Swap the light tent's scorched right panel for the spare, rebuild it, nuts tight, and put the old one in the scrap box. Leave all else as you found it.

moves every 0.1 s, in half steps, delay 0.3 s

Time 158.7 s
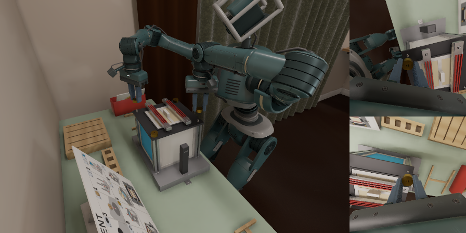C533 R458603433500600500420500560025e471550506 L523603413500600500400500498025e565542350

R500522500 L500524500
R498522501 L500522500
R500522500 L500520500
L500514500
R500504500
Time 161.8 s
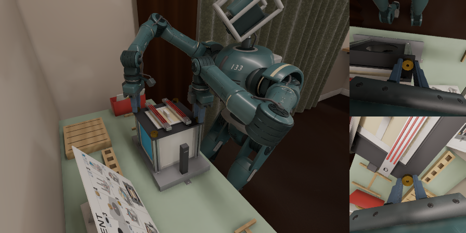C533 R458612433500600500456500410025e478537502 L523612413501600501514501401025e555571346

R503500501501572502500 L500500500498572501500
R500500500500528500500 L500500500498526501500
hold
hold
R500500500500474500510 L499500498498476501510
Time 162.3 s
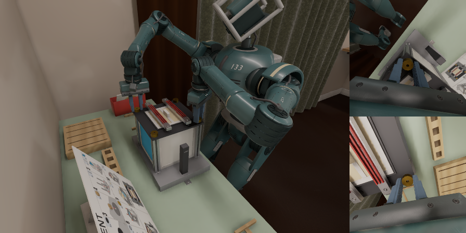C533 R458612433500600500406500465025e480534501 L523612413501600501441501419025e555570346

R502500499500446500508 L500500500500448500508
R502500499502416499500 L500500500501416502500
R500500500501394497500 L500500500500392500500e508478498
R498500501499384498500 L499500498500382500500
R500500500500380500500 L500500500500380500500
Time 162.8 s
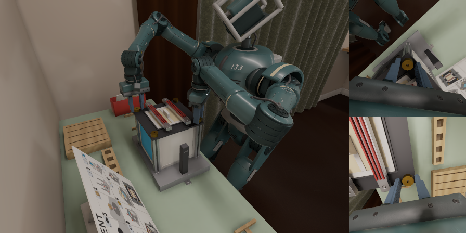C533 R458611433500600501432501427033e478537502 L523612413500600501483501401035e555569345

R502500499502380499500 L500500500502380499500
R499500498502380499500 L500500500502378499500e507476500
R497500499499378498500 L500500500502378499500
R500500500499378498500e490518506 L500500500500380500500
R502500499502380499500 L500500500500380500500
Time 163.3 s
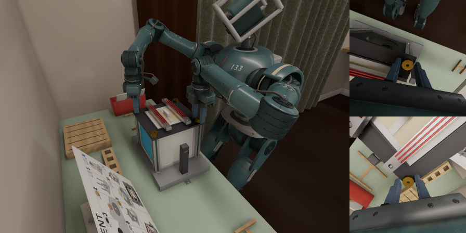C533 R458612433500600501523501403033e474544505 L523612412500600500574500432033e557564346

R500500500502382499500 L500500500501378502500
R500500500502382499500 L500500500503380501500e509476504
R500500500500380500500 L500500500502380499500
R500500500500380500500e495514503 L500500500502380499500
R499500498501380497500 L500500500500378500500
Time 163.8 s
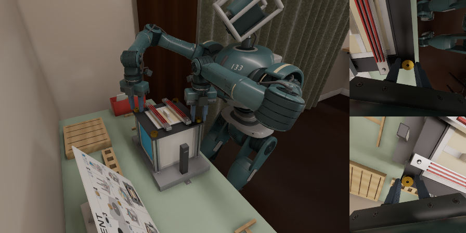C533 R458611433500600501597500477033e471550506 L523612413500600501593500536033e559558346

R499500498501380497500 L500498500500378500500e507474505
R500500500502380499500 L500500500502380499500
R500500500500380500500 L500500500502380499500e510470508
R500500500500378500500 L500500500500378500500
R500500500502378499500e497512502 L499500503500378500500
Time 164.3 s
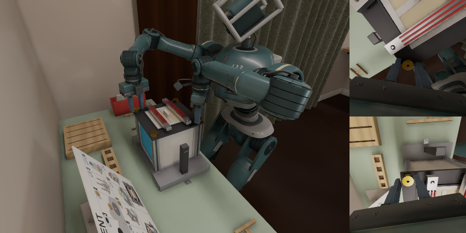C533 R458611433500600500565500576033e469554506 L523612412500600501509499600033e561552347

R500500500502380499500 L501500502502380499500
R502500499502382499500 L500500500502380499500
R500502500502384499500 L500500500500382500500
R500500500500404500500e499506498 L500500500500404500500e508472514
R500500500500440500487 L500500500500440500487
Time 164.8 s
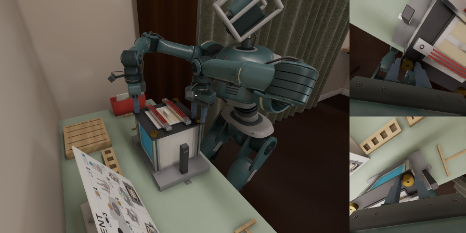C533 R458612433500600500460500592033e468558506 L523612412500600501415500552033e563544350

R500500500500512500500 L500500500500512500500
R500500500500580500500 L500500500500582500500
R500502500500614500500 L499500498500614500500
R500502500500620500500e504482500 L499500498498620501500
R502502499498620501494 L499500498498620501494
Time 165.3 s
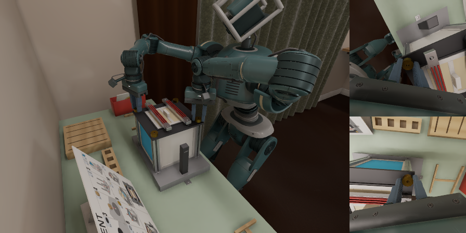C533 R458611433500600500453500588026e468559507 L523612413500600501411500545026e563543350

R502502499498620501500 L499500498498620501500e493524492
R502502499498622501500 L499500498498622501500
R502502499498622501500 L499500498498620501500
R502502499498624501500e506482499 L500500500498622501500e493522495
R502502499498620501500 L498500501498620501500
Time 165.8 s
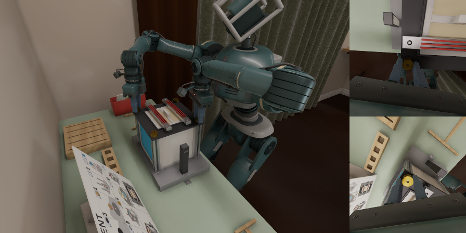C533 R458611433500600500559500581025e469555506 L523612412500600501501499600025e561550348

R500502500498620501500 L498500501498622501500
R500502500498620501500e508480498 L498500501498622501500
R500502500498622501500 L500500500498622501500e494520497
R500502500498622501500 L500500500500620500500
R500502500501622502500 L500500500500622500500
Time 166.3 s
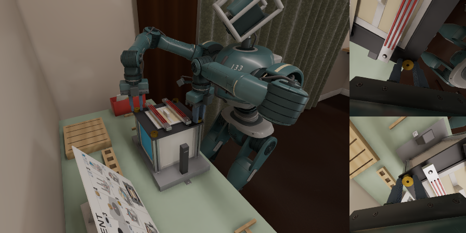C533 R458612433500600500599500483025e471550506 L523612412500600500590500543025e559557346

R500502500501622502500 L500500500498622501500e495520496
R500502500500622500500 L500500500498622501500
R500502500498620501500 L500500500500620500500
R500502500499622503500e514474492 L500500500500622500500e496518498
R500502500501622502500 L500500500498620501500
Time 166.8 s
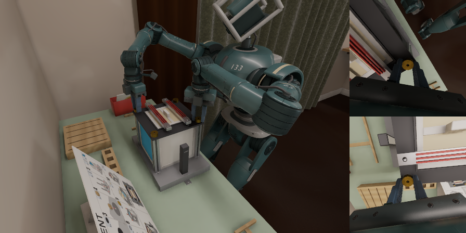C533 R458612433501600500539500408025e473545505 L523612413500600500585500447025e557563346

R500502500500622500500 L502500499498622501500
R500502500500622500500 L502500499498622501500
R501502502501622502500e521472488 L502500499497622499500e495516499
R501502502499614503500 L502500499497614499500
R501502502501574502500 L502500499497574499500
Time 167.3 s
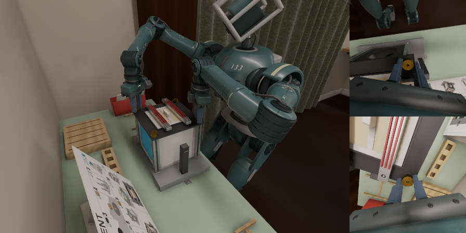C533 R458612433501600500426501433025e476539503 L523612413500600501479501402025e556569345

R500502500500528500500
L501500497498504501500
hold
hold
R501502502500476500510 L500500500500476500510
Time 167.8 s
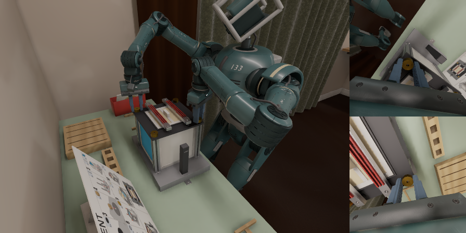C533 R458612433500600500404500471025e479535501 L523612413500600501439501420025e555571346

R501502502500448500507 L500500500500450500507
R500500500502420499500 L500500500500422500500e504482500
R499500498502400499500 L500500500500400500500
R499500498499392498500 L499500498502390499500
R500500500499388498500 L500500500502388499500
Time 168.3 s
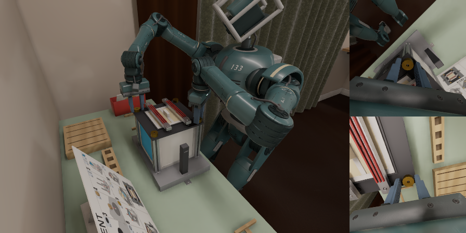C533 R458612433500600500420500440032e478538502 L523612413500600501469501405032e556569345

R500500500502388499500e490518506 L500500500502388499500e505476501
R500500500502388499500 L500500500502388499500
R499498498500388500500 L500500500500388500500
R500500500500386500500 L500500500500386500500
R500500500500388500500 L500498500502390499500e509478499
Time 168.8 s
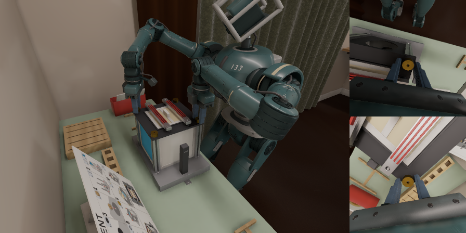C533 R458612433500600501508501400032e474544504 L523612412500600501564500423032e557564345

R500500500502390499500 L500500500502390499500
R500500500501388497500e494514501 L500500500500388500500
R500500500501388497500 L500500500500386500500
R500500500500388500500 L500498500503388501500
R500500500500388500500 L500500500503388501500e509476504
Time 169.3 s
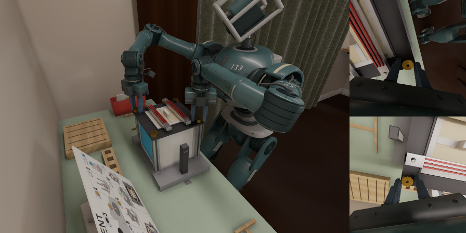C533 R458612433500600500590500457032e471549506 L523612412500600500599500517032e558559346

R500500500502388499500 L500500500500390500500
R499500498502388499500 L500500500500388500500
R500500500502388499500e496512500 L498500501502388499500
R500500500500388500500 L500500500502388499500
R500500500499386498500 L500500500500386500500e508470509
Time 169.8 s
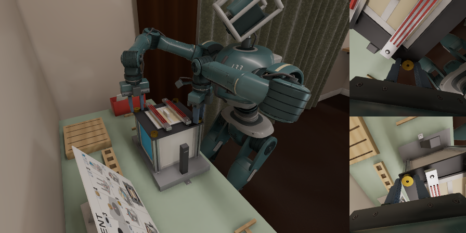C533 R458612433500600500584500555032e469554506 L523612412500600500537500593032e560553347

R500502500502386499500 L501500502500386500500
R500500500502388499500 L501498502502388499500
R500500500502388499500e497508499 L500500500502388499500
R500500500502390499500 L499500498500390500500
R500500500500390500500 L500500500500390500500e510470513
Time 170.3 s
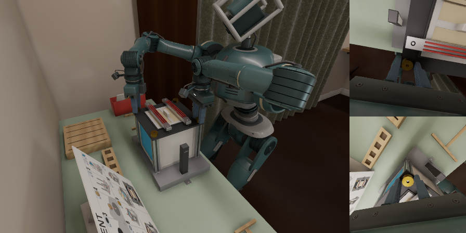C533 R458612433500600500486500599032e468558506 L523612413500600501431500573032e562547349

R500500500500410500500 L500500500502410499500
R500500500502444499487 L500500500500444500487
R499500498500514500500 L500500500500516500500
R500500500498582501500e503486501 L500500500500582500500
R500500500498616501500 L500500500500616500500
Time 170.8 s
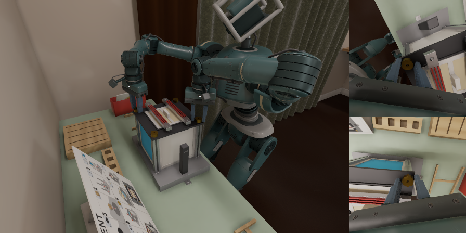C533 R458612433500600501423500564026e468560506 L523612412500600500400500508026e564541351

R500500500500622500500 L500500500498622501500
R500500500500622500500 L500500500498622501500e493524492
R500502500498622501500e505482497 L500500500498622501500
R500502500498622501500 L500500500498622501500
R500502500499622503500 L500500500500620500500
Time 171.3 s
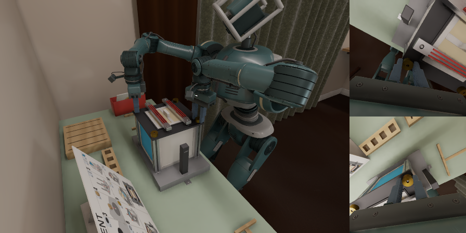C533 R458612433501600500517499599025e468557506 L523612413500600500458500591025e562548349

R500502500499620503500 L500500500500620500500
R500502500498620501500 L500500500498622501500e493522495
R500502500498622501500 L500500500498622501500
R500502500499622503500e508478498 L499500498498620501500
R500502500499622503500 L499500498498622501500
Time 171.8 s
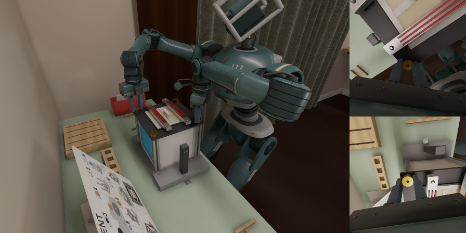C533 R458612433501600500596499529025e470553506 L523612413500600501562499578025e560555347

R500502500499620503500 L499500498498620501500
R500502500501622502500e511478496 L499500498498622501500e496518498
R500502500501622502500 L499500498498620501500
R500502500501620502500 L499500498499620503500
R500502500499620503500 L499500498499622503500
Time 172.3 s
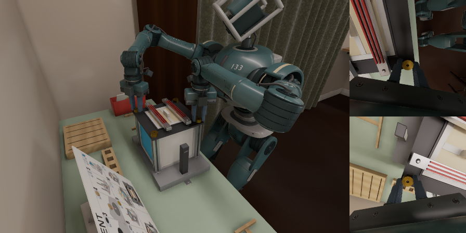C533 R458612433500600500575500433025e472548505 L523612413501600501599499488025e558561346

R501502502499622503500e513474495 L499500498498622501500e496516498
R501502502500622500500 L499500498498620501500
R501502502500620500500 L499500498498620501500
R501502502500620500500 L499500498498620501500e496514500
R501502502501622502500 L499500498498622501500
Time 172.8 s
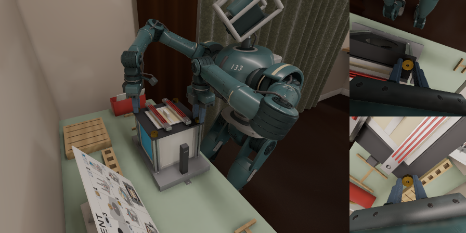C533 R458612433500600500473500404025e475542504 L523612413500600501534501406025e556566345

R501502502501612502500 L499500498498612501500
R501502502500574500500 L499500498498574501500
R501502502500528500500
hold
L500500500498500501500
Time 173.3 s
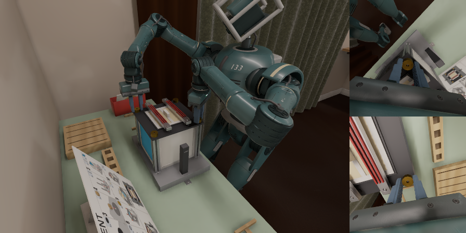C533 R458612433500600500405500467025e478537502 L523612413501600501442501419025e555571346

R500500500500500500500
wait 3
R500502500500476500510 L499500498498474501510
R501502502500448500508 L499500498498446501508
R501502502500420500500 L500500500500416500500
R500500500502400499500 L501500502502394499500
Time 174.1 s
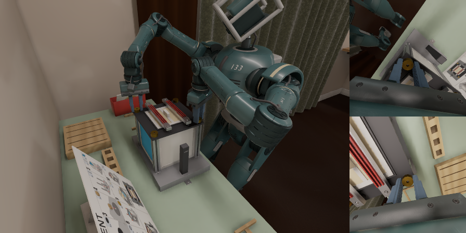C533 R458612433500600500407500464027e478537502 L523612413501600501445501416026e555571346

R499498498502390499500 L500500500500380500500e506478499
R499500498502388499500 L499500498500378500500
R500500500500388500500 L500500500502378499500
R500500500499388498500e491518508 L500500500503378501500e509478499
R500500500501388497500 L500500500501380502500
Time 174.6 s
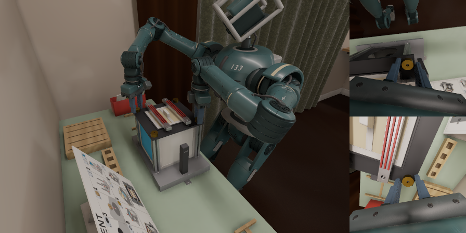C533 R458612433500600501469501405033e474543504 L523612413500600500536500407033e556567346

R499498498502388499500 L502500499500378500500
R500500500500388500500 L500500500502378499500
R500500500500388500500 L500500500502380499500e506476503
R500500500502388499500 L500500500502378499500
R502500499502388499500e495512503 L500500500500378500500
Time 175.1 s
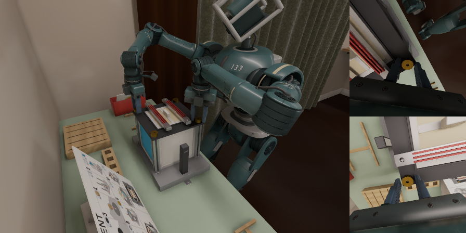C533 R458612433500600500573500432033e472548505 L523612412500600500600500503033e558562346

R500500500501388497500 L500500500500380500500
R500500500501388497500 L501500502503378501500e508474507
R500500500500390500500 L500500500503380501500
R500500500500388500500 L500500500500380500500
R500500500502388499500e496512500 L500500500502378499500
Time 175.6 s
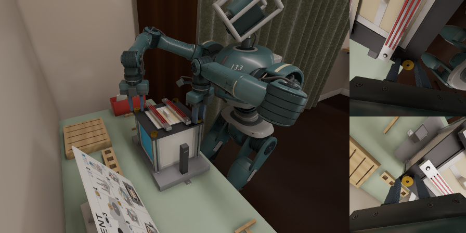C533 R458612433500600500596499527033e470553506 L523612413500600501541499591033e560555347

R498500501502388499500 L498500501502380499500
R500500500502388499500 L500500500500380500500e508470509
R500500500499388498500 L500500500500378500500
R500500500499388498500 L500500500502378499500
R500500500502388499500e499506498 L500500500502384499500e509470511
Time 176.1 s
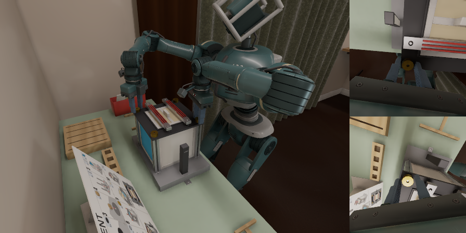C533 R458612433500600501535499594033e468556506 L523612412500600500445500584033e562548348

R499500498502386499500 L500500500500402500500
R502498499500392500500 L501498502500430500500
R500500500500412500500 L500500500500462500500
R500500500500444500487 L500500500500496500487
R500500500500514500500 L500500500500548500500
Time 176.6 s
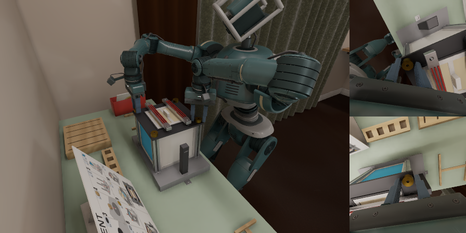C533 R458612433500600500432500574033e468560507 L523612412500600500400500502033e564542351

R500500500500582500500e503488498 L500500500500594500500
R500500500500616500500 L500500500500618500500
R500500500500620500500 L500500500498620501500
R500500500501620502494 L500500500498622501494e492522493
R502502499499622503500 L500500500498622501500
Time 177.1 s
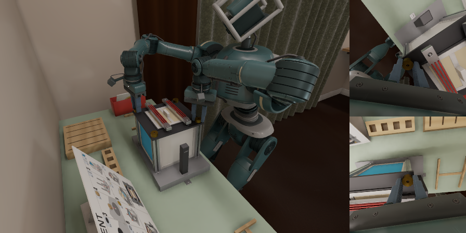C533 R458612433501600500472500596025e468559507 L523612413500600501422500563025e563546349

R502502499499620503500e505482501 L500500500498620501500
R502502499498622501500 L500500500498620501500
R502502499498622501500 L500500500498622501500
R502502499498620501500 L499500498498620501500e494522497
R502502499498622501500e507480500 L499500498498622501500
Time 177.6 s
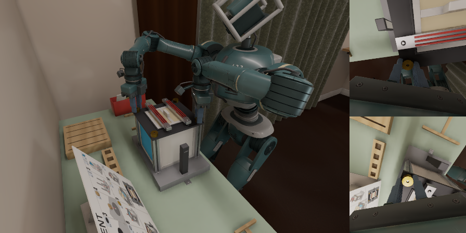C533 R458612433500600501566500575025e469555506 L523612413500600501512499599025e561553347

R500502500498620501500 L500500500498620501500
R500502500498620501500 L500500500498620501500
R500502500499622503500 L500500500498622501500
R500502500499622503500e510478497 L500500500498622501500e495516499
R500502500499622503500 L499500498498622501500
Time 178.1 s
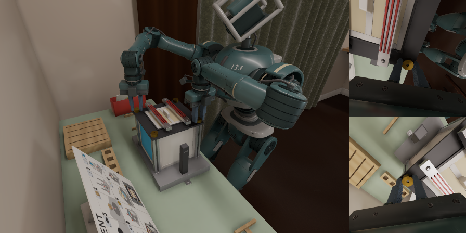C533 R458612433501600500596499474025e470551506 L523612413500600501594499533025e559559346

R500502500499622503500 L500500500498622501500
R500502500500622500500 L500500500498622501500
R500502500500620500500e512476493 L502500499498620501500e496516498
R500502500500620500500 L502500499498620501500
R500502500501622502500 L502500499498622501500
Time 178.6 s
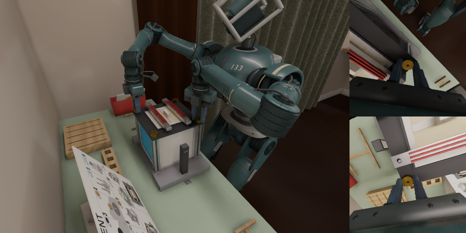C533 R458612433500600500508500400025e473546505 L523612413500600500563500422025e557565346

R500502500501622502500 L502500499500622500500e495518503
R499502503499622503500 L502500499497620499500
R499502503499614503500 L501500497497614499500
R499502503500572500500 L501500497497572499500
L501500497498526501500
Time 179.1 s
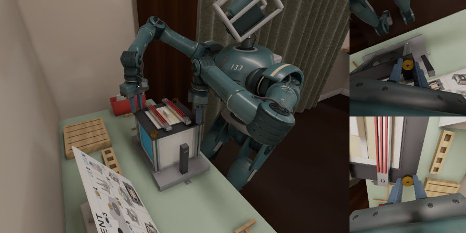C533 R458612433500600500420500440025e476539503 L523612413500600501469501405025e555570345

R501502502500504500500
hold
L502500499499500498500
hold
hold
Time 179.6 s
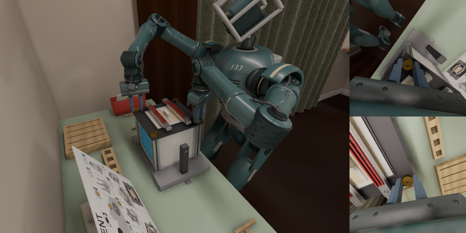C533 R458612433500600500405500469025e478537502 L523612413500600501440501420025e555572345

R501502502503498501510 L501500497500498500510
R501502502503498501508 L501500497500498500508
R500500500500500500500
L500500500499500498500
R500500500500492500500 L501502502499492498500
R500500500500450500500 L501502502500452500500e503484501
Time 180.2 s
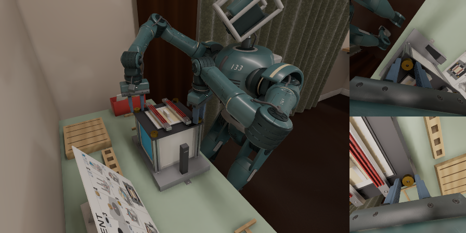C533 R458612433500600501405500469033e478538502 L523612412500600501440501420033e555572345

R499500498500406500500e490514506 L500500500500408500500
R499500498499386498500 L498498501500386500500
R500500500502382499500 L498500501502382499500
R500500500502382499500 L500500500503380501500
R500500500502382499500 L502500499500380500500
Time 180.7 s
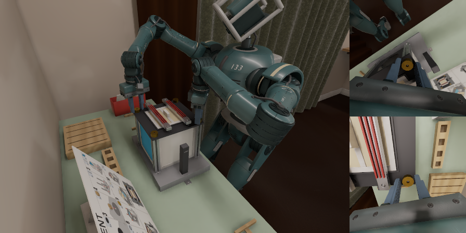C533 R458612433500600500445500416033e476540503 L523613413500600500502500400033e556568346

R500500500499380498500 L500500500502380499500e507478500
R500500500499382498500e491518505 L498500501502382499500
R500500500502382499500 L499500498500384500500
R499498498502382499500 L500500496500382500500
R498502497502382499500 L498500492501380502500
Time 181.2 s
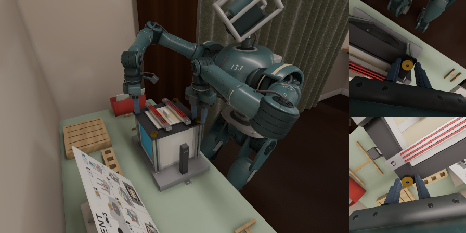C533 R458612433500600500549500413033e472547505 L523613414501600501590500456034e557564346

R500500500500380500500 L500500500500380500500e506474503
R502500503500382500500 L499500503500384500500
R500500500501384497500e497512502 L499500503502384499500
R499502498502384499500 L500500500502382499500
R499500498502382499500 L500500500500380500500e508474502
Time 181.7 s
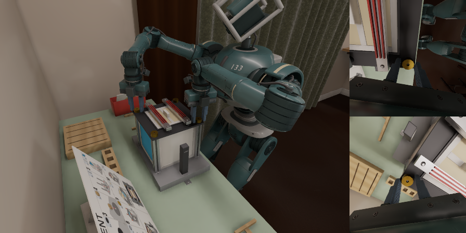C533 R458612433500600500600500504033e470552506 L523613413500600500580500559033e559558346

R500500500502382499500 L500498500500382500500
R500500500499382498500 L500500500500382500500
R500500500499380498500 L500500500502380499500e508474507
R500500500502382499500 L500500500502384499500
R500500500502380499500e498508497 L500500500500382500500
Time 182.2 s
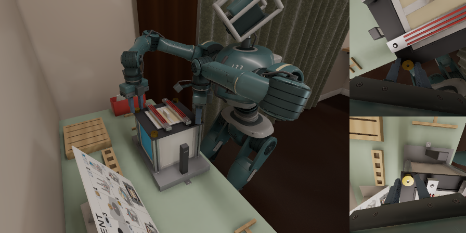C533 R458612433500600500544500590033e469556506 L523613412500600500484500599033e560552347

R500500500502382499500 L500500500500382500500
R500498500500382500500 L500500500500382500500
R500500500500390500482 L500500500500390500482e509470511
R499502498502430499500 L498500492498426501500
R499502498502474499500 L498500497
